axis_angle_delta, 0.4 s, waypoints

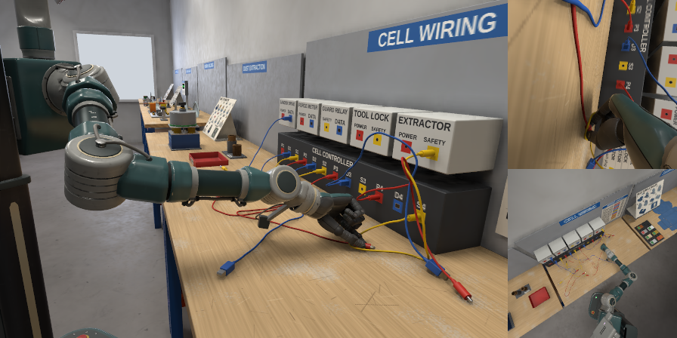R 192 -785 12, -5 -79 -61, 100 -7 2, 0, tips 10 37 125, 16 57 127, 7 44 68, -10 41 61, -21 40 55. Base. Camera -483 -870 339, 86 43 -25, 45 -89 1

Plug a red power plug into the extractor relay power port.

position: -0.2 -0.1 -0.2; rotation: 0.94 -0.27 -0.22 0.3; thumb: 0.8 3.4 -1.6; index: 0.7 -3.5 -1.8; middle: 0.0 0.0 -0.4; ring: 0.0 0.1 -0.4; little: 0.0 0.1 -0.3
base: 0.0 0.0 0.0
